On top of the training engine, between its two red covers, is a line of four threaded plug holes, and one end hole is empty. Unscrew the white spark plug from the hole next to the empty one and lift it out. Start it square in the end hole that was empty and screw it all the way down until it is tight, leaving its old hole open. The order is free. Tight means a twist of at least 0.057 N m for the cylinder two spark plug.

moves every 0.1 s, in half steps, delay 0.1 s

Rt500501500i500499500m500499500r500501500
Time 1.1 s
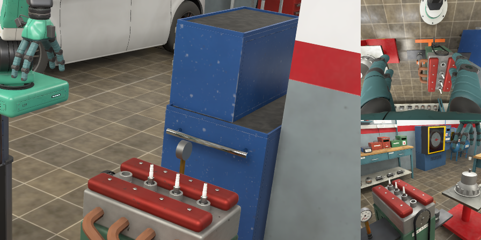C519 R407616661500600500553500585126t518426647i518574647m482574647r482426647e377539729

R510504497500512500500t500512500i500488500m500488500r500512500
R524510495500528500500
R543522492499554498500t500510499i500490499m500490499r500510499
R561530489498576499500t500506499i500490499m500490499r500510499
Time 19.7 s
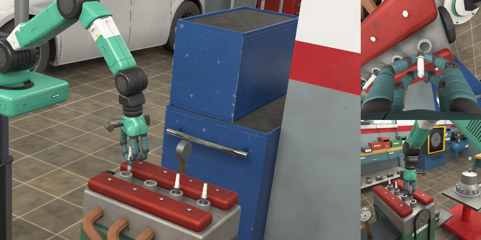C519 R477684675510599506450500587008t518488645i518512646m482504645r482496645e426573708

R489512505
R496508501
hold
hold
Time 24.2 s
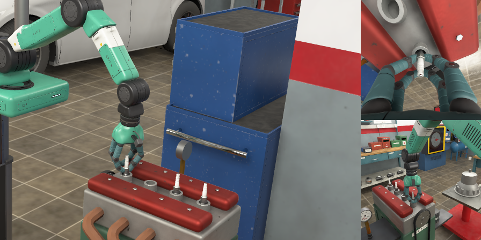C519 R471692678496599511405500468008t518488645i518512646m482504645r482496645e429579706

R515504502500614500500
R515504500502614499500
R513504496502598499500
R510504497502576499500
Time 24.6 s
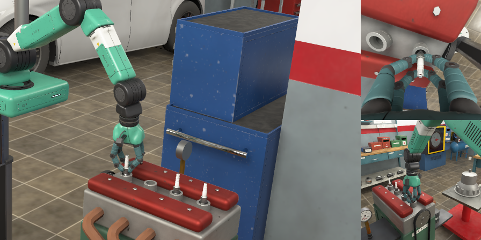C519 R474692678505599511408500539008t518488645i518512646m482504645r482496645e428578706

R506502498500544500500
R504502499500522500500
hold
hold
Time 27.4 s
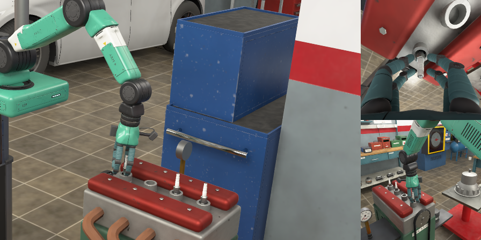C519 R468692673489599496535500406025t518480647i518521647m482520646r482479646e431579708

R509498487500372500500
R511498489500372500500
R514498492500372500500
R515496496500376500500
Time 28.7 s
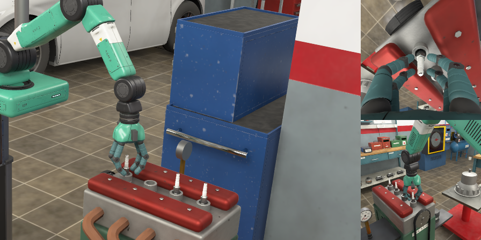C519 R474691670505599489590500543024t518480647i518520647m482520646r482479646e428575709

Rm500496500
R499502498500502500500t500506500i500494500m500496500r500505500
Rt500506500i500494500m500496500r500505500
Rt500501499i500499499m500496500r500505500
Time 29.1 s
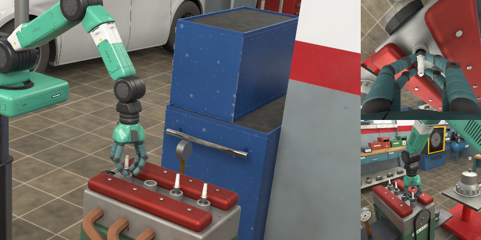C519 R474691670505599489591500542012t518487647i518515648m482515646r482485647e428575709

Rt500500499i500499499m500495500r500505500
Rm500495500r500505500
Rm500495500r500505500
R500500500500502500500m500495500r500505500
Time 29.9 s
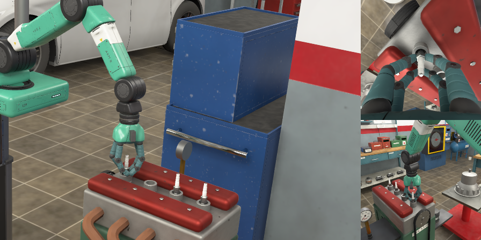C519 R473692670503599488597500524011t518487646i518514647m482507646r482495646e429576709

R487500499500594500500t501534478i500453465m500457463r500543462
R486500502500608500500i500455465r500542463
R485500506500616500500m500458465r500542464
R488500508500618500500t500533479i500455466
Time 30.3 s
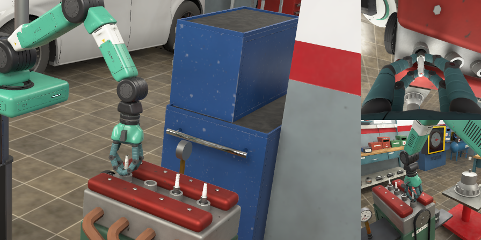C519 R470692670495599489591500458008t519488646i518513646m482505645r482496645e430577709

R489498511500618500500
R491498513500618500500
R494500514500618500500
R496500514500620500500
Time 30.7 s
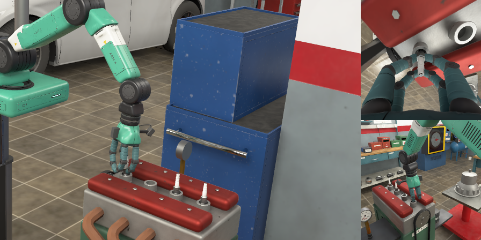C519 R468692673488599496535500406008t519488646i518513646m482505645r482496645e430578708

R500500515500620500500
R502500514500618500500
R506500513500618500500
R508500512500618500500
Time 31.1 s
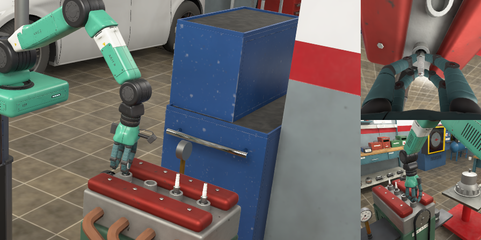C519 R468692676489599505458500409008t519488646i518513646m482505645r482496645e430580707

R511498509500618500500
R512498507500618500500
R512498505500610500500
R511498503498600501500
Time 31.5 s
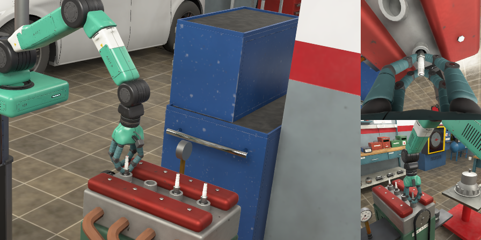C519 R471692678495599512407500464008t519488646i518513646m482505645r482496645e429580706

R510498499498586501500
R508498498498578501500
R508498498499566498500
R505498496499554498500
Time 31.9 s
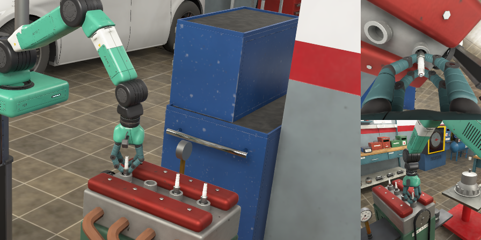C519 R473692678501599512401500515008t518488646i518513646m482505645r482496645e429579705

R503498497500540500500
R501498498500528500500
R499498498500516500500
R500498500
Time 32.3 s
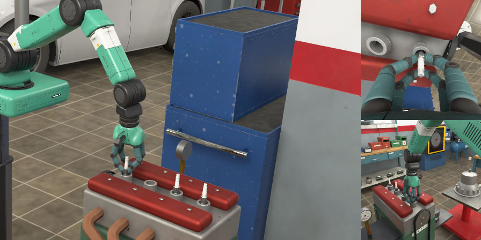C519 R474692678504599512406500534008t516488646i518513646m482505645r482496645e428578705

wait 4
R498496501
hold
hold
Rt501518491i500474486m500476486r500524485
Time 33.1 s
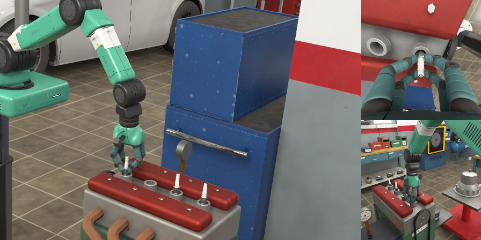C519 R474692678504599512406500535009t516488646i518513646m482505645r482496645e428578705

R500494500t500501500i500499500m500499500r500501500
Rt500498500i500502500m500502500r500498500
Rt501497500i500504500m500503500r500497500
Rt501490499i500509499m500513500r500486500
R498498501t502478500i500521500m500523501r500475501
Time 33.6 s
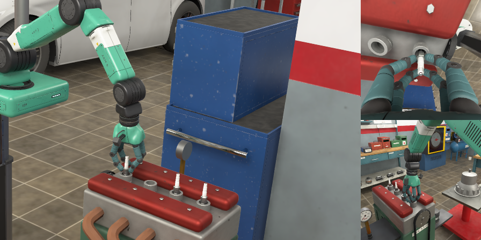C519 R474691678504599512406500535019t517482646i518518646m482511645r482490646e428578705

R498492501t501484500i500516500m500521501
R500484500t501493500i500509500r500486500
R500474500m500506500r500494500
R500464500
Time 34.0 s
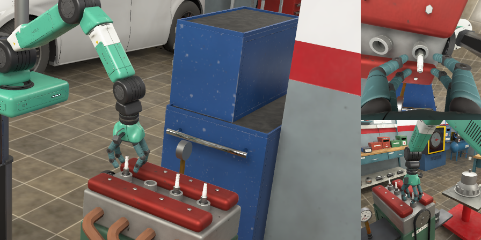C519 R474689678504599512407500536050t518467646i518533646m482531647r482469647e427576706

R500454500
R500444500
R500434500
R500428500
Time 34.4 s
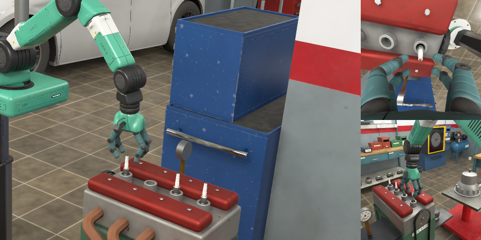C519 R474679678504599512407500536049t518467646i518533646m482532647r482468647e424571709

R500432500
R500440500
R500454500
R500466500
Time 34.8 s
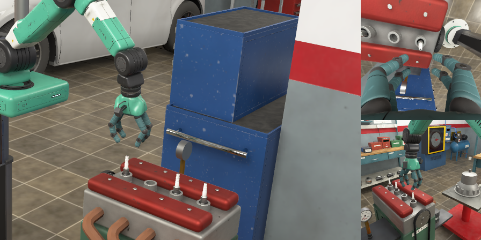C519 R474667678504599512407500536049t518467646i518533646m482532647r482468647e420566712

R500482500
hold
hold
hold
hold
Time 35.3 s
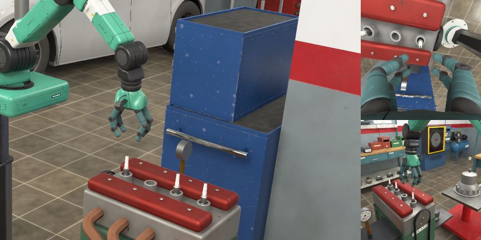C519 R474664678504599512407500536049t518467646i518533646m482532647r482468647e420565712

hold
R502502499
hold
hold
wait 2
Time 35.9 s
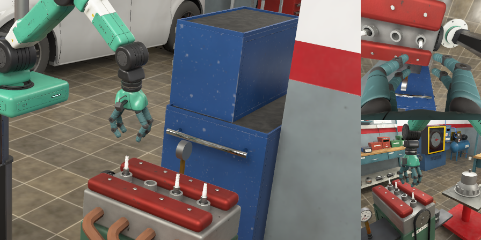C519 R474665678504599512407500536049t518467646i518533646m482532647r482468647e420565712

hold
hold
hold
hold
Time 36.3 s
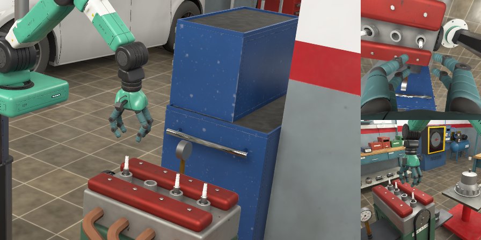C519 R474665678504599512407500536049t518467646i518533646m482532647r482468647e420565712

hold
hold
hold
hold
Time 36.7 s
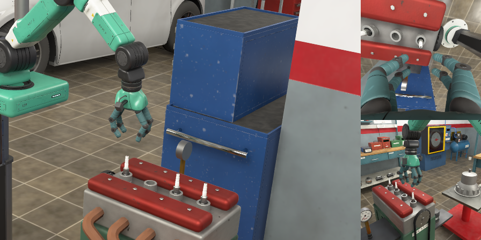C519 R474665678504599512407500536049t518467646i518533646m482532647r482468647e420565712

done
